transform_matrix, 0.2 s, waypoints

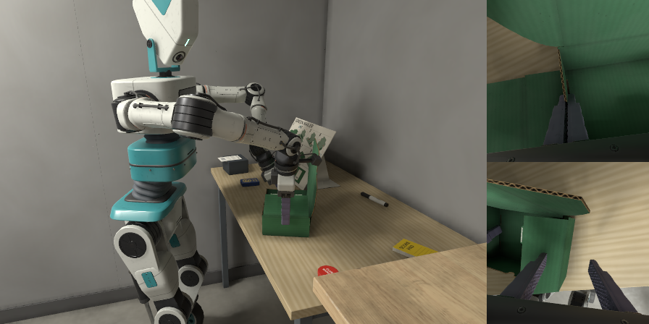R 482 -152 887, 0 32 -95, -1 -95 -32, 75. L 496 114 800, 47 -1 -88, -1 -100 0, 2. Base. Camera 474 -1093 1342, -13 95 -29, 99 13 -2
right matrix: 1.000 -0.014 0.004 0.482 -0.014 -0.948 0.317 -0.152 0.000 -0.317 -0.949 0.887; gripper: 0.075
left matrix: 0.885 -0.013 0.466 0.496 -0.010 -1.000 -0.008 0.114 0.466 0.002 -0.885 0.800; gripper: 0.002
base: 0.000 0.000 0.000

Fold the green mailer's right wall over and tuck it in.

right matrix: 1.000 -0.013 0.007 0.484 -0.015 -0.941 0.337 -0.139 0.002 -0.337 -0.941 0.874
left matrix: 0.884 -0.009 0.468 0.497 -0.009 -1.000 -0.001 0.116 0.468 -0.003 -0.884 0.786; gripper: 0.000
